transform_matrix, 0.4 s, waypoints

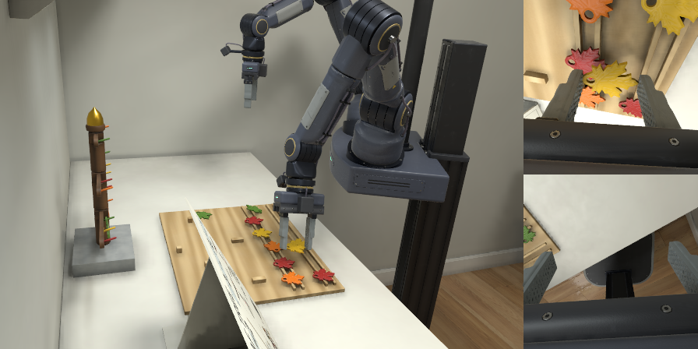R 446 3 286, 0 0 -100, 0 -100 0, 110. L 257 477 58, -3 36 -93, -90 -42 -13, 53. Base. Camera 252 1440 591, 9 -93 -36, -99 -12 6
right matrix: 1.000 -0.001 -0.001 0.446 -0.001 -1.000 -0.002 0.003 -0.001 0.002 -1.000 0.286; gripper: 0.110
left matrix: 0.440 -0.897 -0.031 0.257 -0.832 -0.420 0.363 0.477 -0.338 -0.134 -0.931 0.058; gripper: 0.053
base: 0.000 0.000 0.000

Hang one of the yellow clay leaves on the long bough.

right matrix: 1.000 -0.001 0.000 0.446 -0.001 -1.000 -0.002 0.003 0.000 0.002 -1.000 0.286
left matrix: 0.579 -0.735 0.354 0.389 -0.766 -0.341 0.545 0.521 -0.279 -0.586 -0.760 0.080; gripper: 0.047
